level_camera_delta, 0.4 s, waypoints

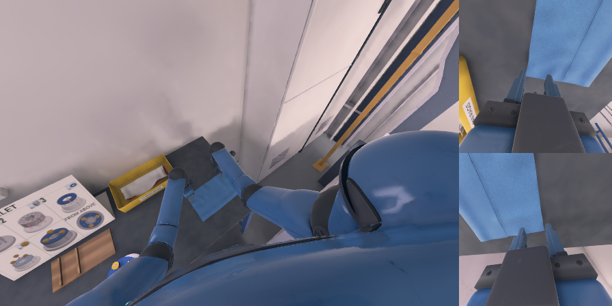R -54 869 480, 3 100 -2, -65 4 76, 41. L -221 869 336, 2 100 -3, 65 -4 -76, 41. Base. Camera 906, 0 81 58, 100 0 0

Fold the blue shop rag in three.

R500508501500500500495 L499508502500501500495 B500500500
